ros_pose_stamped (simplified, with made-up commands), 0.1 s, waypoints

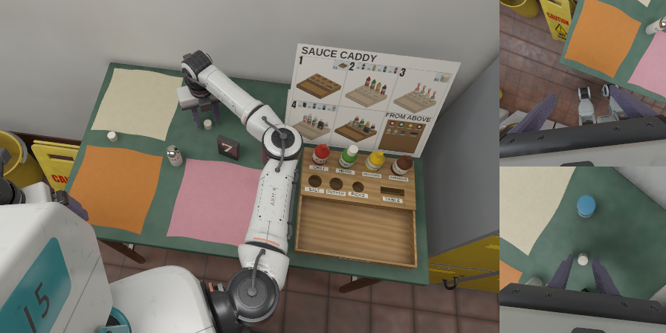R 593 -311 852, 0 0 -100, -9 -100 0, 46. L 355 114 1032, 0 0 -100, 0 -100 0, 128. Base. Camera 13 -212 1838, 36 -15 -92, -36 -93 1
right_pose: {position: {x: 0.5927, y: -0.3110, z: 0.8520}, orientation: {x: -0.999, y: 0.047, z: 0.001, w: 0.002}}
right_gripper: {position: 0.0456}
left_pose: {position: {x: 0.3553, y: 0.1135, z: 1.0317}, orientation: {x: 1.000, y: 0.001, z: 0.000, w: 0.001}}
left_gripper: {position: 0.1280}
base: {forward: 0.0000, left: 0.0000, turn_left: 0.000}

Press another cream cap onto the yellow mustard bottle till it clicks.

right_pose: {position: {x: 0.5930, y: -0.3110, z: 0.8427}, orientation: {x: -0.999, y: 0.054, z: -0.003, w: -0.001}}
left_pose: {position: {x: 0.3552, y: 0.1144, z: 1.0319}, orientation: {x: 1.000, y: 0.001, z: 0.000, w: 0.001}}
base: {forward: -0.0002, left: 0.0001, turn_left: 0.000}
